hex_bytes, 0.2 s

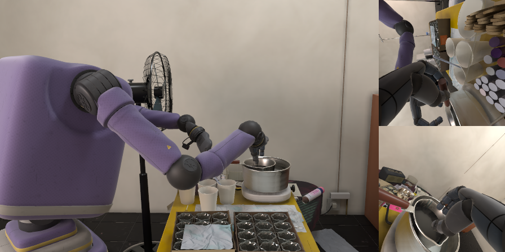R 234 373 1208, 16 93 34, 40 -37 84, 25, tips 17 20 105, 26 60 107, 7 60 107. L 99 388 1230, 80 60 -6, 9 -3 100, 9, tips 17 -28 105, 26 -53 106, 7 -53 106. Camera 535, -1 20 98, 100 4 0

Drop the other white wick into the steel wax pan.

8207EC667800800800B35800800800800800800800800800800800800800800800FFF800800800800800800800800800
